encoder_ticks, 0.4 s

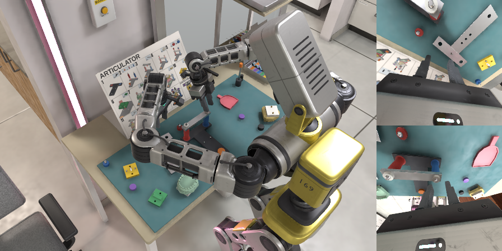R joints 94 9 -97 71 -73 99 43, 438 -25 138, -29 -11 -95, 34 -94 0, 30. L joints 91 30 -95 79 92 -85 -113, 521 153 114, 0 0 -100, -31 95 0, 42. Torso joints 388. Base. Camera -203 657 1138, 48 -43 -77, -67 -74 -1
3113,2148,946,2861,1222,3170,2535,30,3083,2395,965,2950,3093,1076,757,42,388,0,0,2048

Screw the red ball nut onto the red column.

3134,2273,952,2971,1203,3146,2551,94,3069,2364,982,2952,3077,1070,1267,42,388,0,0,2048
